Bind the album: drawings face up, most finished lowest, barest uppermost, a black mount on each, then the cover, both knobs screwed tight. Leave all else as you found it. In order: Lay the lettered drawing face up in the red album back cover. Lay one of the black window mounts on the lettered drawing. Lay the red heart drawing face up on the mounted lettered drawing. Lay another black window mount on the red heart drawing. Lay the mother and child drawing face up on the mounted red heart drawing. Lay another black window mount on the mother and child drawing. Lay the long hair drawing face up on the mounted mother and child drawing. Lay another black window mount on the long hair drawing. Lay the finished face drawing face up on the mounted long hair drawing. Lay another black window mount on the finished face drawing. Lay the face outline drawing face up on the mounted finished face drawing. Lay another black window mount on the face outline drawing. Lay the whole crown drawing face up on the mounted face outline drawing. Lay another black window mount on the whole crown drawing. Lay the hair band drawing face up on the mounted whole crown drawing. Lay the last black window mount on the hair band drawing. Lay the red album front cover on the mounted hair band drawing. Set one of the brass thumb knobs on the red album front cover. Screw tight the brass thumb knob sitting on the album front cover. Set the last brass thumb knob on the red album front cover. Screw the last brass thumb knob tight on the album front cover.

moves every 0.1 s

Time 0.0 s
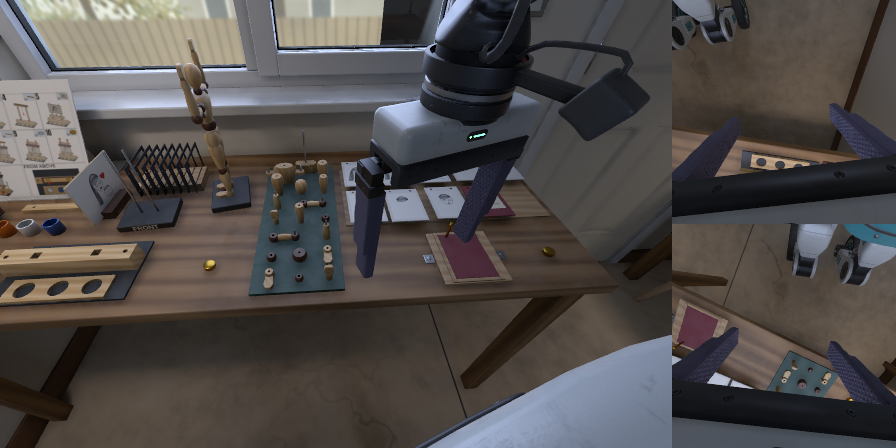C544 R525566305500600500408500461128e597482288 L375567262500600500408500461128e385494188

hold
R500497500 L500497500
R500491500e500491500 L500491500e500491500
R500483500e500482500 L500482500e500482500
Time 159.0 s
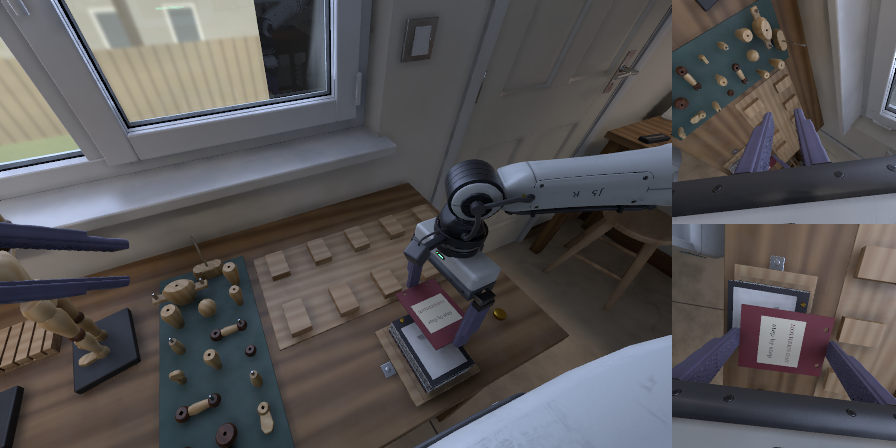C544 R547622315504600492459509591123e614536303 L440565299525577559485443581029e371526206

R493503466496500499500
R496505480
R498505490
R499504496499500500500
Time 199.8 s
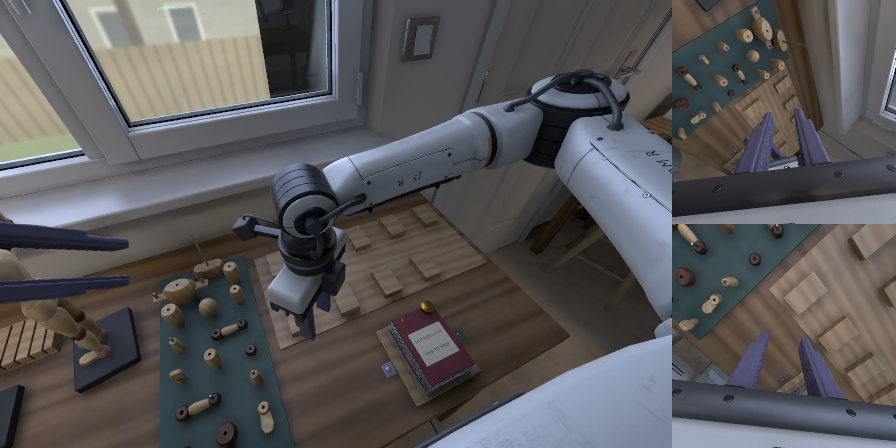C544 R493615307500600500543500591044e564535326 L440565299525577559485443581029e371525205

B495500533
B493500546
R499500500 L499500499 B491500556
B490499564
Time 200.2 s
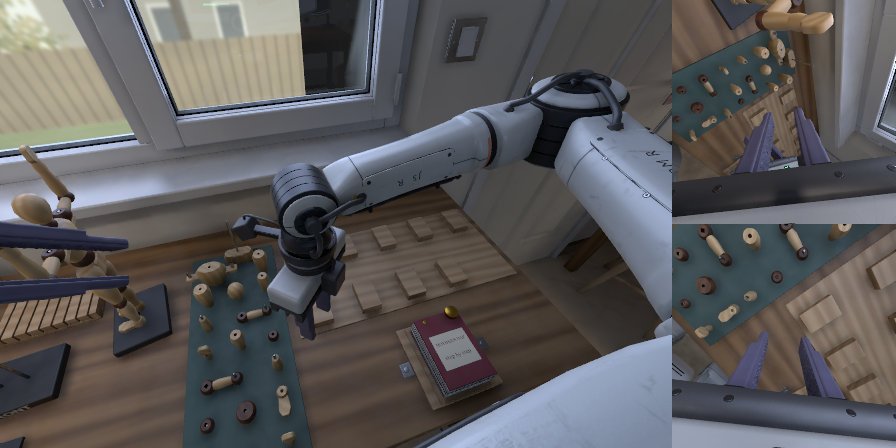C544 R493615307500600500543500590044e561535326 L440565299525577559485443581029e372525202

B489499570
B489499574
B489499574
B489499572
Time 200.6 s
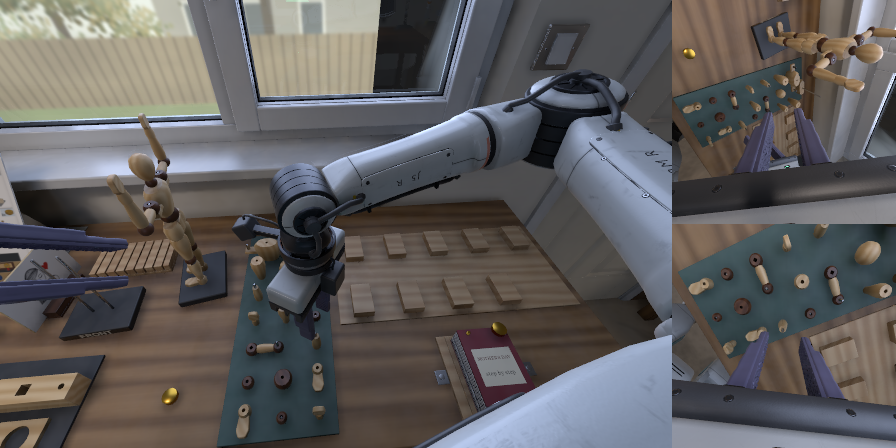C544 R492615307500600500543500590044e561535327 L440565298525577559485443581029e372525201

R500500500 L500500500 B490499567
B491500559
B493500549
B494500538
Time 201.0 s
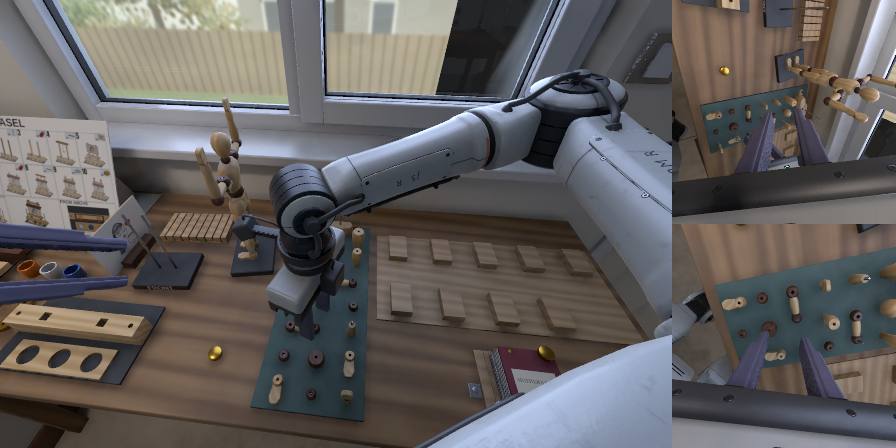C544 R492615307500600500543500590044e564535326 L440565298525577559485443581029e371525205

R501500500 L501500501 B496500525
B498500511
R501500501 L501500501
hold
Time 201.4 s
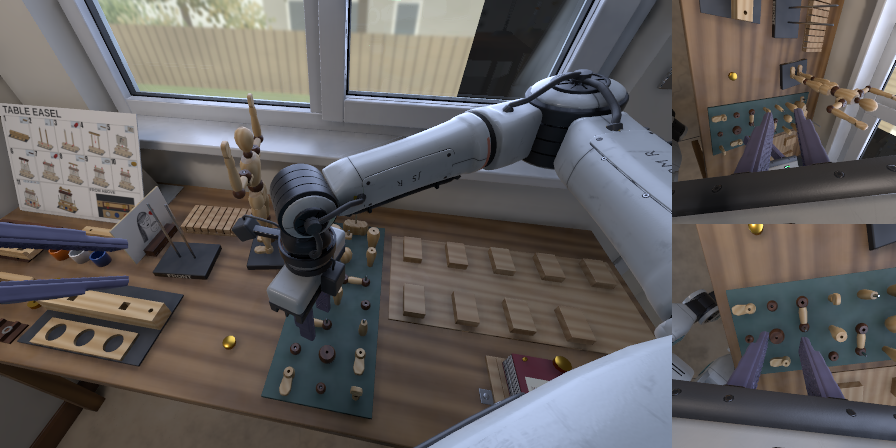C544 R493615307500600500543500590044e564535326 L440565299525577559485443581029e371525206

hold
hold
R492499500 L492496497
R482497501 L483492493
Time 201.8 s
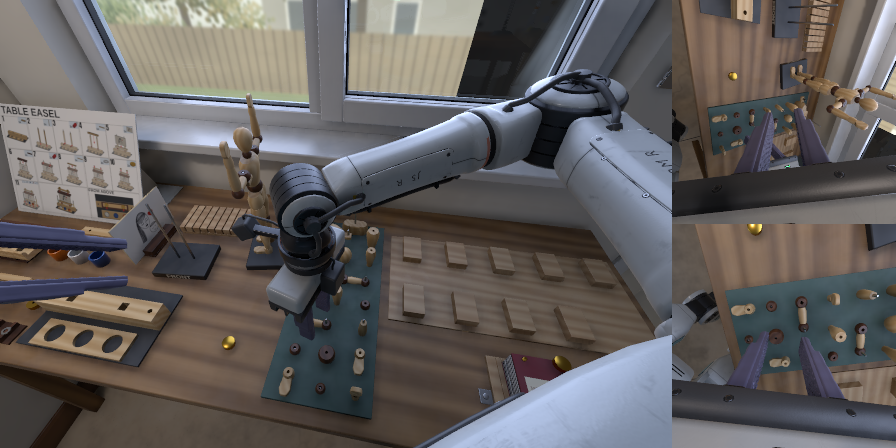C544 R491615307500600500543500590044e563535326 L439564298525577559485443581029e371525204

R464495500 L470487487
R448493500 L463483484
R439491501 L470486487
R439491501 L483493493
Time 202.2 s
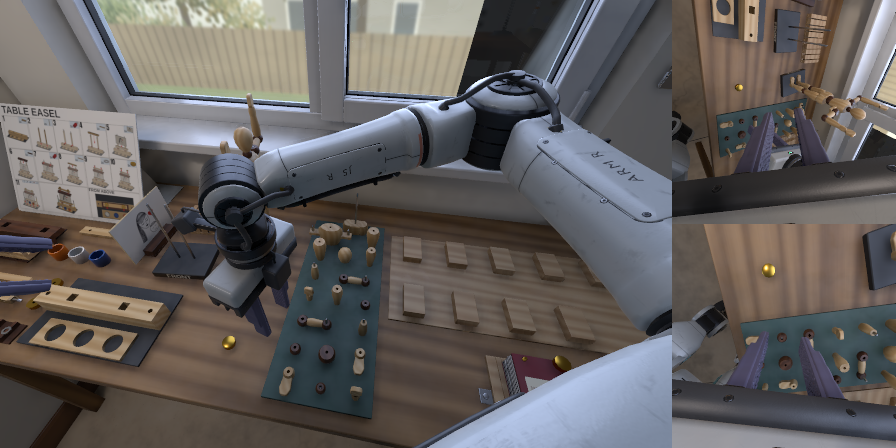C544 R471612307501600500543500590044e543535324 L426558292525577559485443580029e371529192

R444495502 L493497498
R452501501500499501500
R466507501 L500500500
R480511501
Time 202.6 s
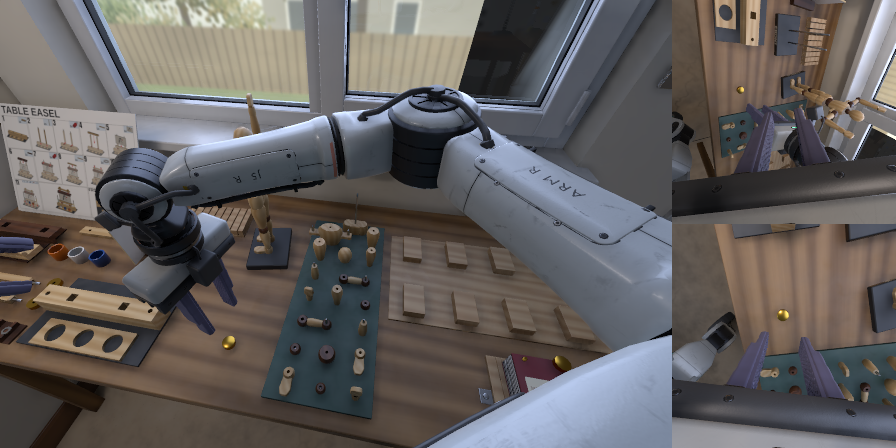C544 R451612307501600499542500591044e524537318 L424557292525577559485443581029e372529190

R492510502
R498506501
R500503500
R500501500
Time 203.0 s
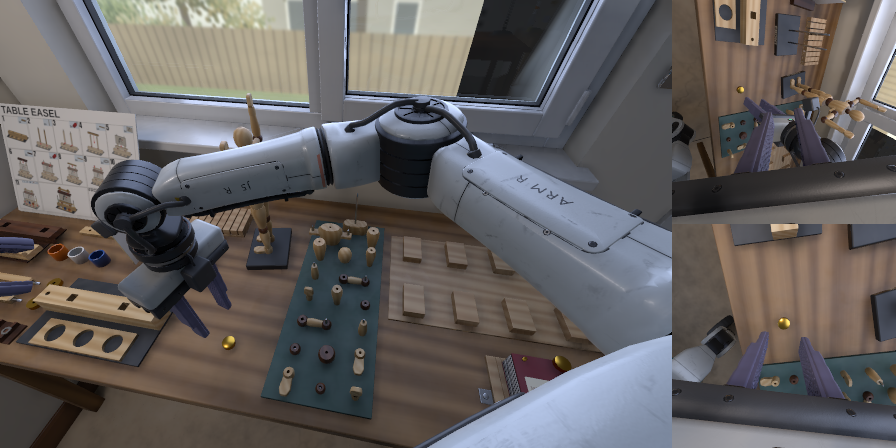C544 R448615307500600500542500591044e522538317 L424557292525577559485443581029e371529190

hold
hold
R499512500500500500494
R498526500
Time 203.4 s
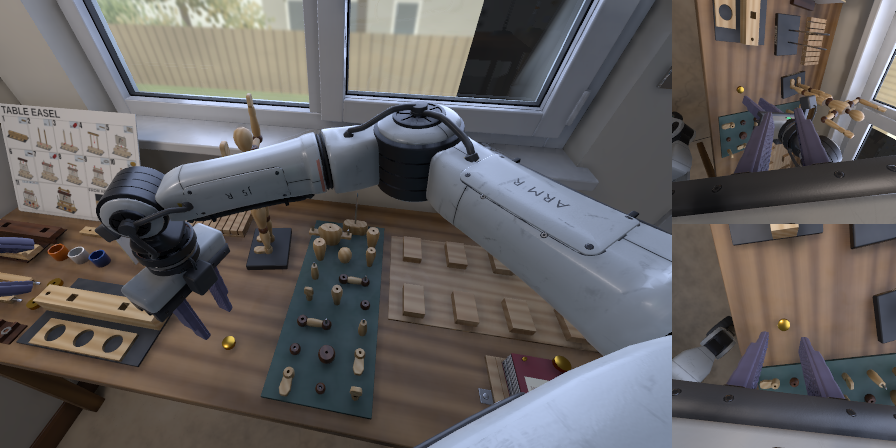C544 R448619307500600500542500591044e522539317 L424557292525577559485443581029e371529190

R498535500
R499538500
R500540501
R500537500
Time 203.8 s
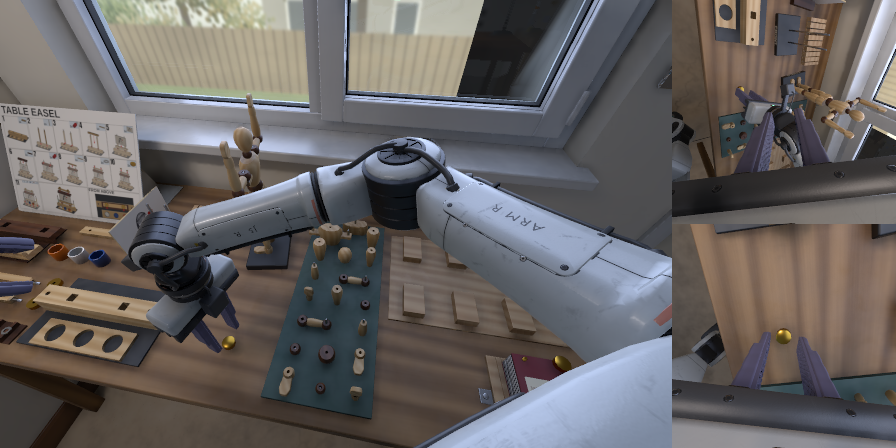C544 R448635308500600500542500591038e520548315 L424557292525577559485443581029e371529190

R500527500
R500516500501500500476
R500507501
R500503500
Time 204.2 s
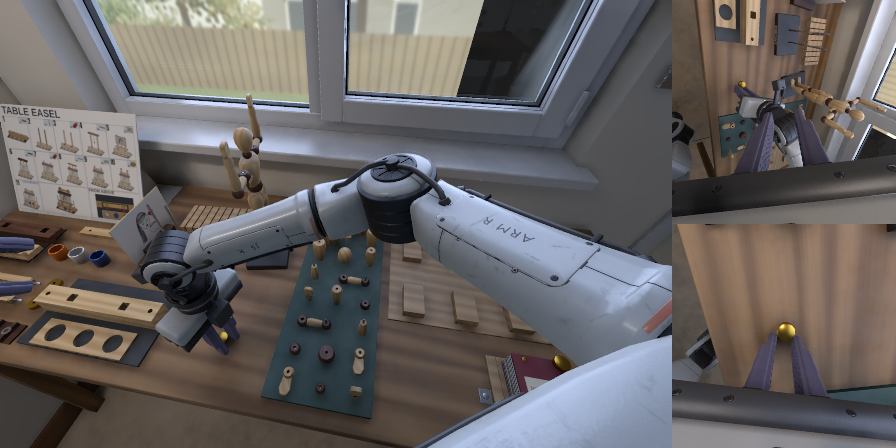C544 R448641308500600500542499591021e519552313 L424557292525577559485443581029e371529190

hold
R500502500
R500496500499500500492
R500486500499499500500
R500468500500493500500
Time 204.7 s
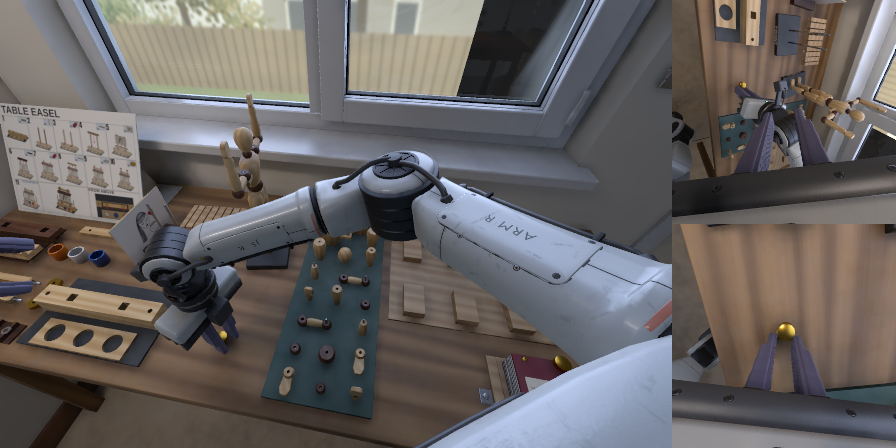C544 R448639307500600500541500591021e520551314 L424557292525577559485443581029e372529190

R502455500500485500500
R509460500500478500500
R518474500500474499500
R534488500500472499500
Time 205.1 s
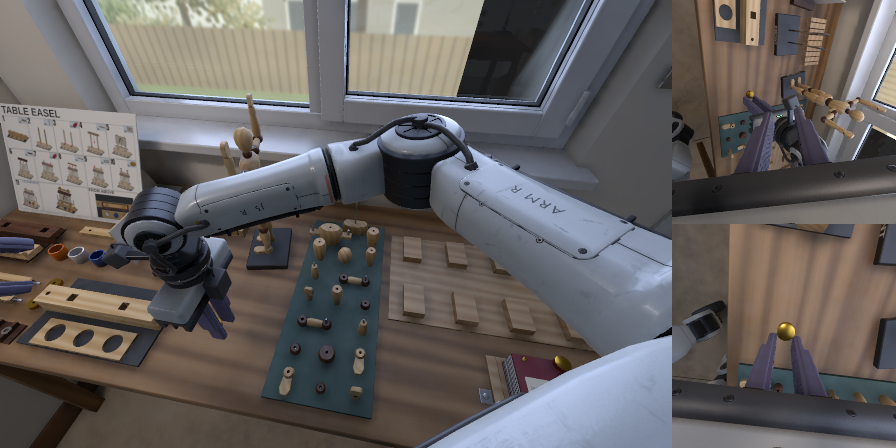C544 R450624308499600500517500599021e525542318 L424557292525577559485443581029e371529190

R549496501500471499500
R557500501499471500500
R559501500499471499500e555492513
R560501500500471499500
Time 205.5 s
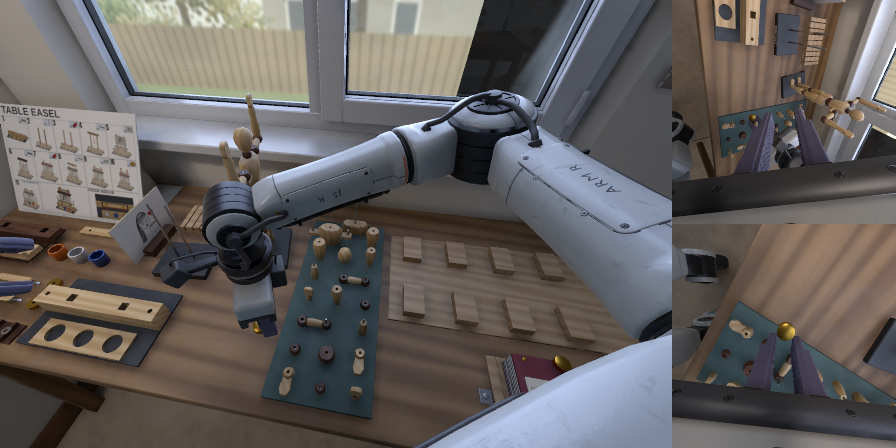C544 R475622308499600501468499595021e546539325 L424557292525577559485443581029e371529190

R559501500500471499500
R560501501499472498500
R560501501499472498500
R560501501500471499500
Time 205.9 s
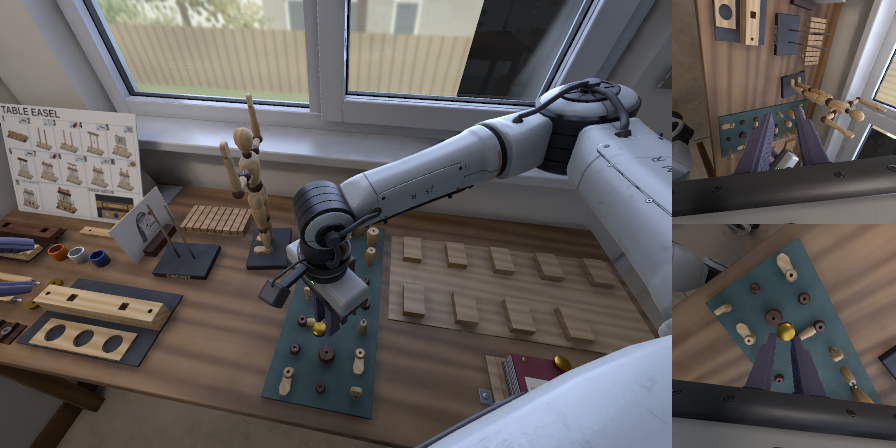C544 R500622308500600500431500573021e572537325 L424557292525577559485443581029e371529190

R560500501500471499500
R560500500500471499500e559493477
R559501501500471499500
R559501501500471499500
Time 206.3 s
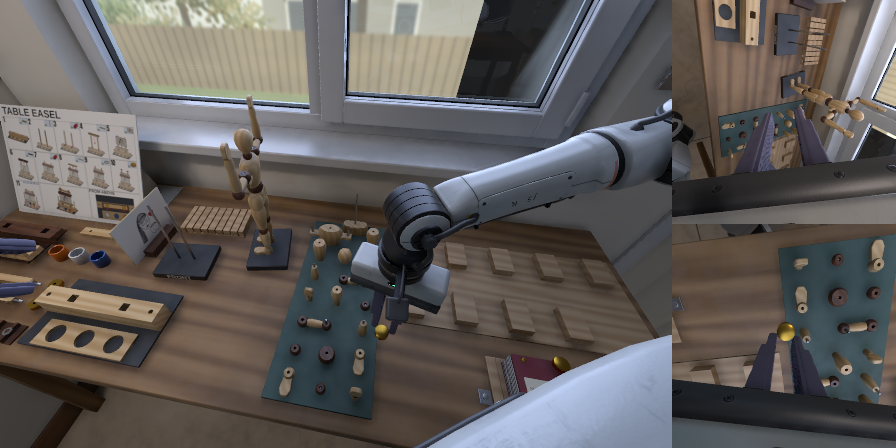C544 R526623309499600501407499536021e599535315 L424558292525577559485443581029e371529190

R560501500500471499500
R559500501500471499500
R559500501500471499500
R559500501500471499500
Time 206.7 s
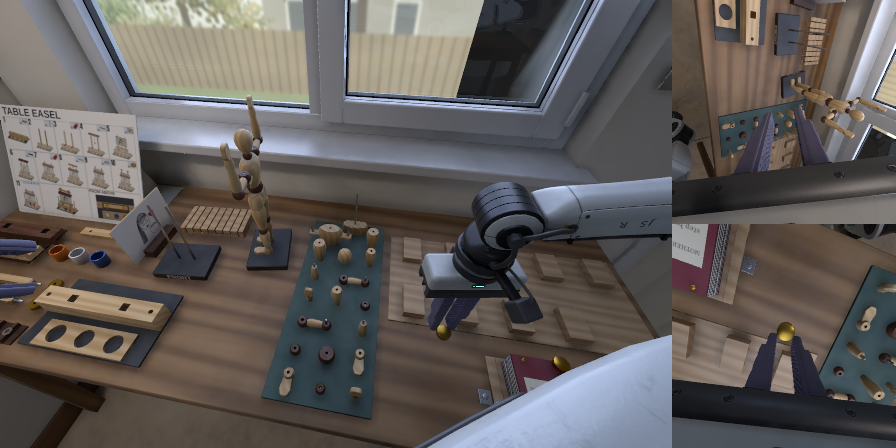C544 R552623309499600500400499493021e624538291 L424558292525577559485443581029e371529190

R558500501500471498500e532512435
R552500501500471498500
R543500501500472499500
R528500501500478499500
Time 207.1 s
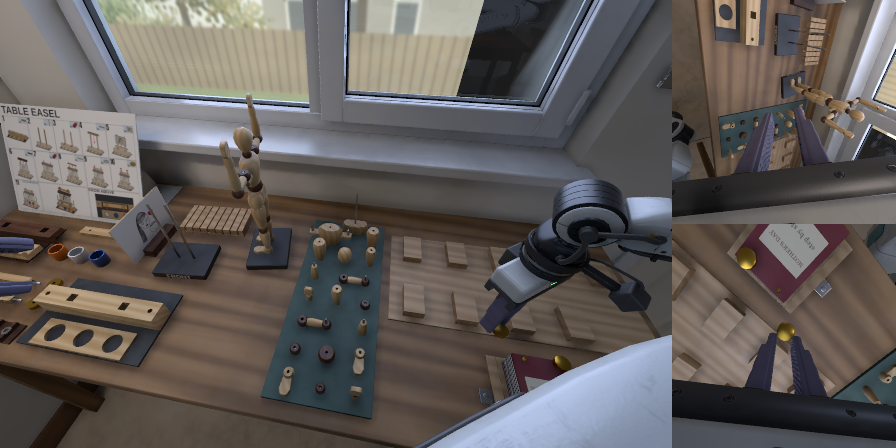C544 R574622309499600500412499452021e634541266 L424557292525577559485443581029e371529190

R514500500500485499500
R505500500
R502500501500498499500
hold
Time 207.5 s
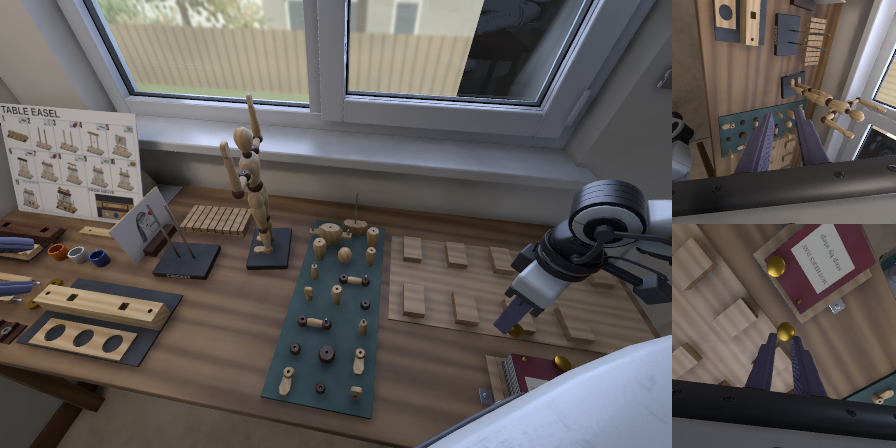C544 R578622309500600500420500441021e635541263 L424557292525577559485443581029e371529190

R500500500
hold
R501501501500501500500
R505503504500503501500
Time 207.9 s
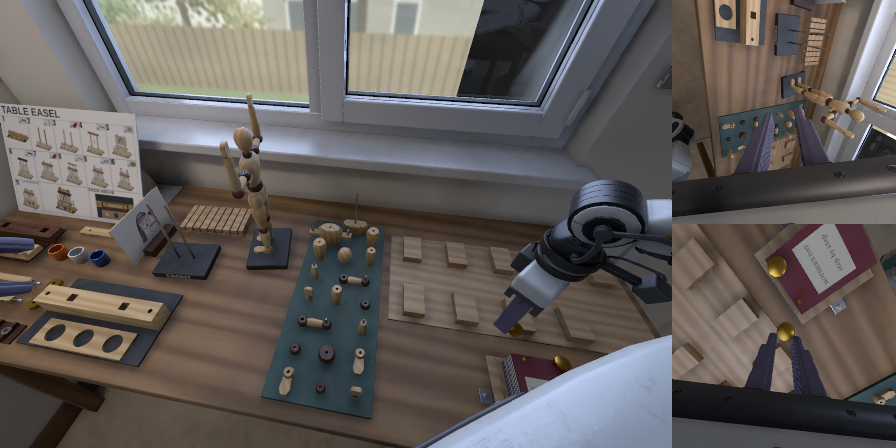C544 R578622310500600500419500441021e635541263 L424557292525577559485443581029e371529190

R512505510500508501500
R517508515500512500500
R521509518501514500500e499503499
R523510519501515499500e500504499
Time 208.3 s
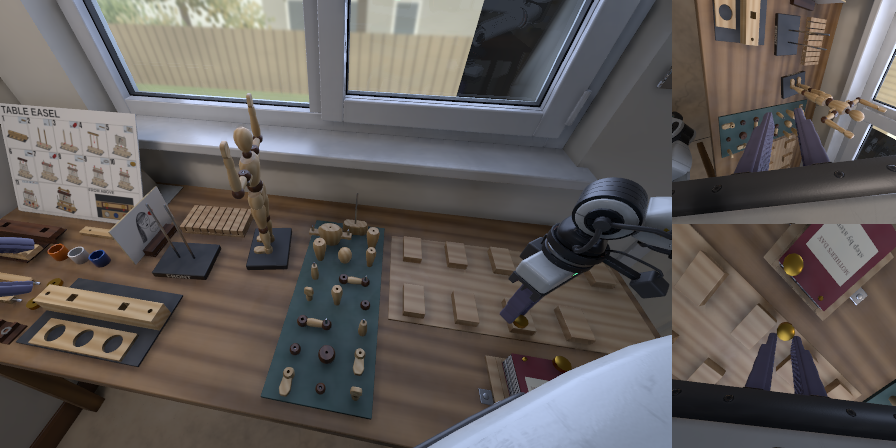C544 R586626316500600500410500457021e635542262 L424557292525577559485443581029e371529190

R524511519500515500500
R522511518500514500500
R517512514500511500500
R510513509501507499500
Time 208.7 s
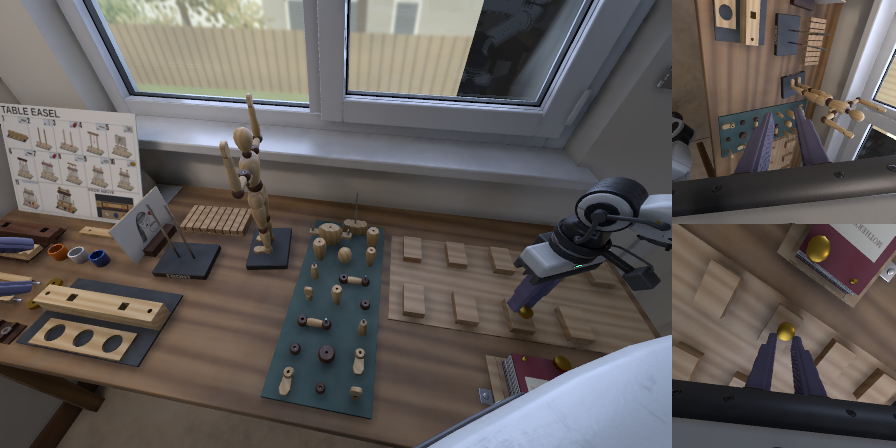C544 R594630323499600500404499474021e635542263 L424557292525577559485443581029e371529190

R505512504
R502510501500501500500
R500507500
R500504500500500500523
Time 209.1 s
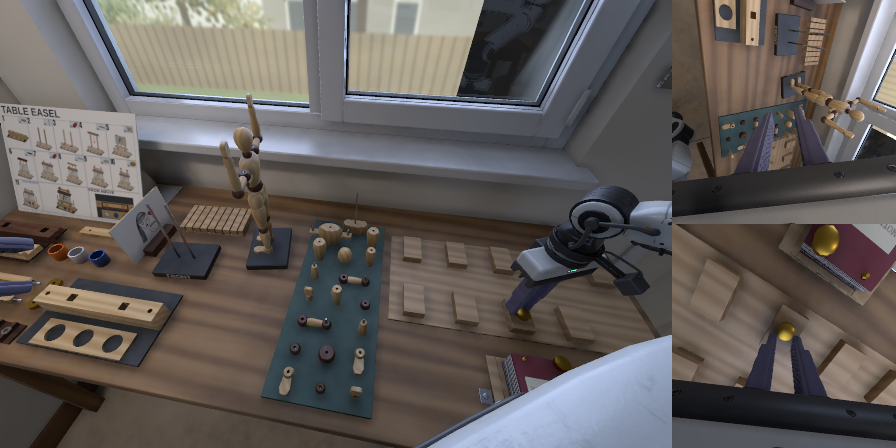C544 R595635324500600500403500477021e635541265 L424557292525577559485443581029e371529190

hold
hold
hold
hold
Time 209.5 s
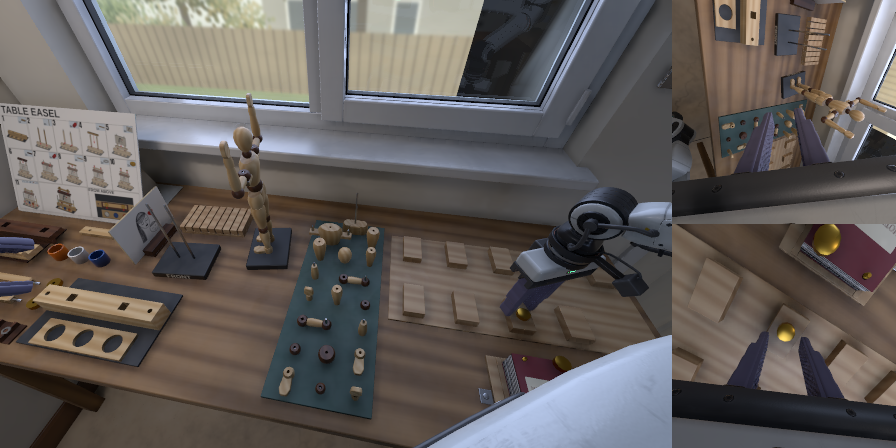C544 R595635324500600500403500477044e634541266 L424557292525577559485443581029e371529190

hold
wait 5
R500496500
R500491500
R500488498
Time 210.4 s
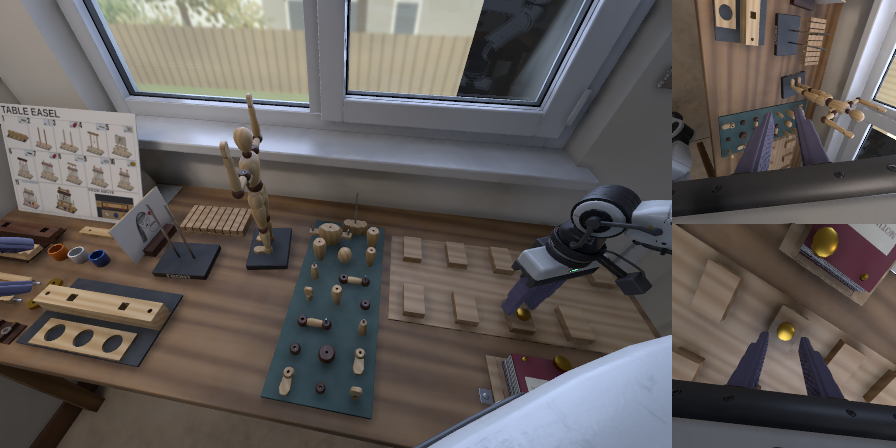C544 R596633324500600500403500477044e635541265 L424557292525577559485443581029e371529190

R501488495
R502490492
R503492490e502506485
R502495492e501506489
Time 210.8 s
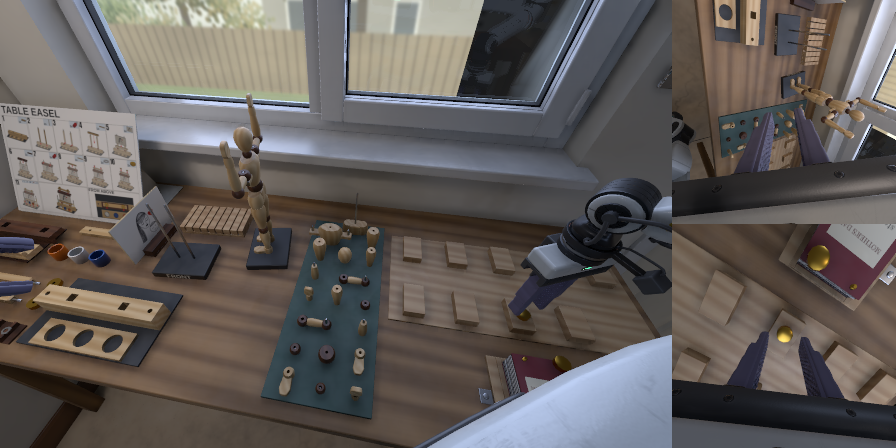C544 R596629321500600500403500477044e636542259 L424557292525577559485443581029e371529190

R501497495e501500494
Re500499499
hold
hold
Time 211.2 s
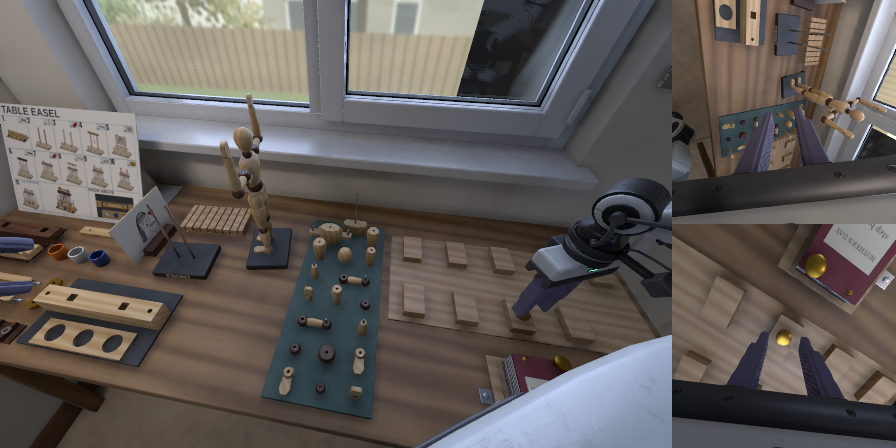C544 R597628320500600500403500477044e636543258 L424557292525577559485443581029e371529190

hold
R500505501500500500494
R500510501
R500515501
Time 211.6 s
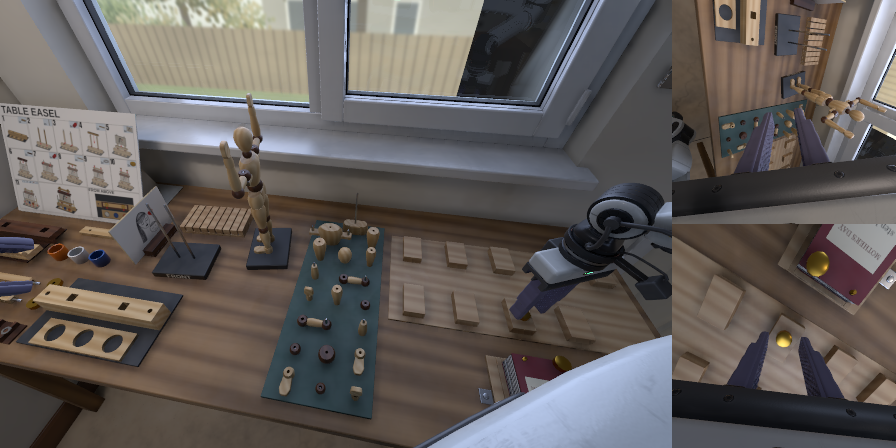C544 R597631320500600500403500477039e636542259 L424557292525577559485443581029e371529190

R500516500
R500512500
R500506500
R500503500
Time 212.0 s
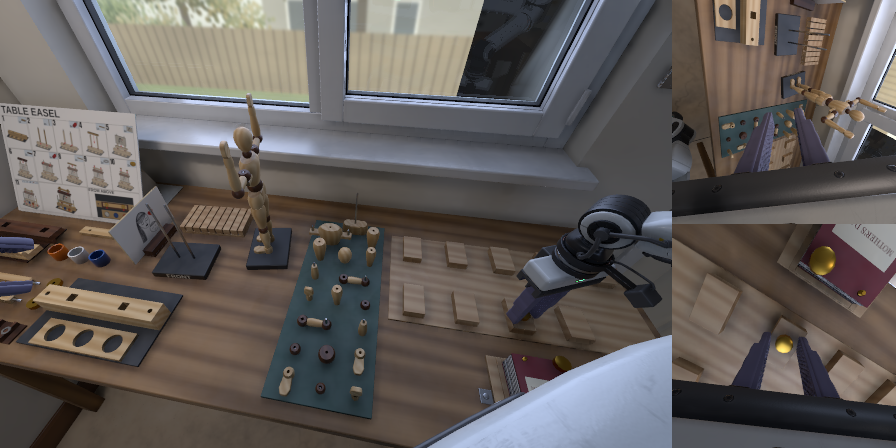C544 R597635320500600500403500477038e635542261 L424557292525577559485443581029e371529190

hold
hold
R500500500500500500476
hold
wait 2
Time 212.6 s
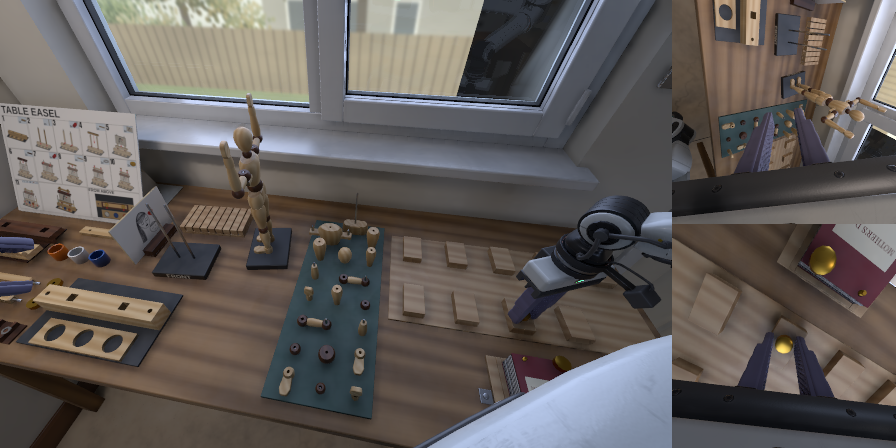C544 R597636320500600500403500477024e635542261 L424557292525577559485443581029e371529190

hold
hold
R500498500
R500492500
R500484500500499500500
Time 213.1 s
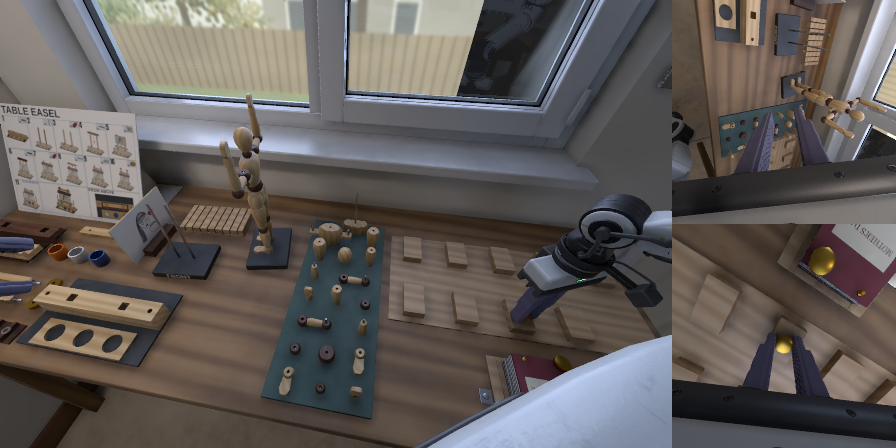C544 R597635320500600500403500477024e635542260 L424557292525577559485443581029e371529190

R498473499500495500500
R494466497500491500500e501504490
R482476490500487500500e500504496
R469490483500484500500e499501504
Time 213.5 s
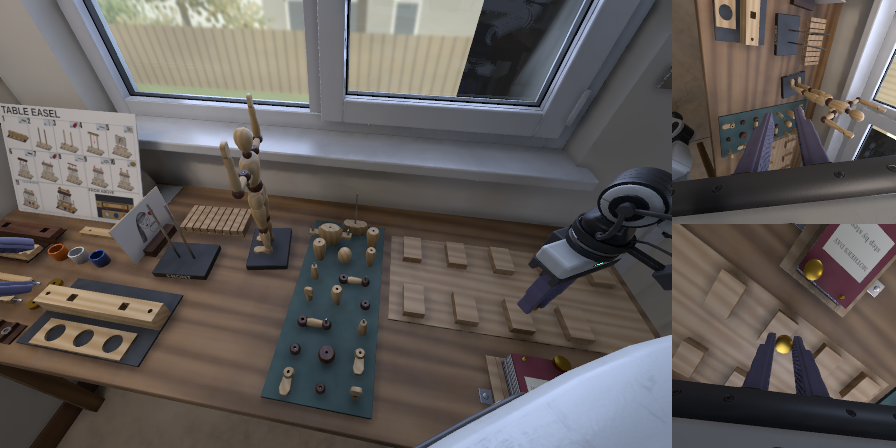C544 R595623319500600501405500467024e636543257 L424557292525577559485443581029e371529190

R463498479499483500500
R464499480499483500500
R475500486499487500500
R487500493500492501500
